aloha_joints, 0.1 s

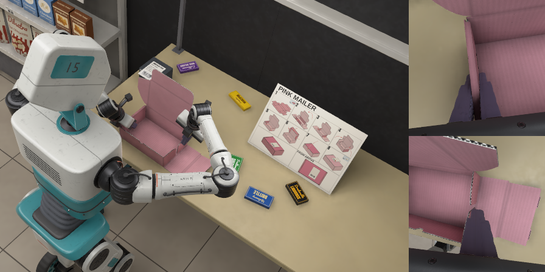R joints 88 47 -89 104 -87 75 -126, 478 -147 129, 8 26 -96, 5 -97 -25, 0. L joints 96 28 -129 121 -141 66 -65, 464 129 20, 54 1 -84, 3 -100 0, 9. Torso joints 365. Base. Camera -507 -813 1635, 55 32 -77, 62 -78 11
[1.680, 0.494, -2.249, 2.112, -2.458, 1.145, -1.139, 0.07, 1.530, 0.817, -1.554, 1.809, -1.524, 1.302, -2.202, 0.00, 0.365, 0.000, 0.000, 0.000]

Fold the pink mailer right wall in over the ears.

[1.682, 0.493, -2.249, 2.099, -2.426, 1.129, -1.159, 0.06, 1.515, 0.938, -1.567, 1.796, -1.512, 1.311, -2.339, 0.00, 0.364, 0.000, 0.000, 0.000]
